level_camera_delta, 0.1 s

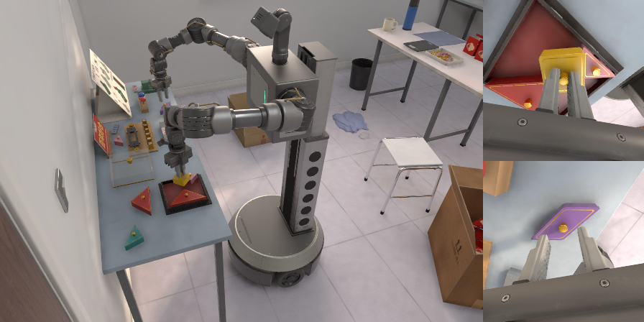R -437 1017 1812, 0 100 0, 55 0 83, 36. L -256 1011 1157, 0 100 -1, 68 1 73, 12. Base. Camera 1096, 0 63 78, 100 0 0

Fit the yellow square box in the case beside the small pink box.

R500500500 L500506500501500499488 B500500500
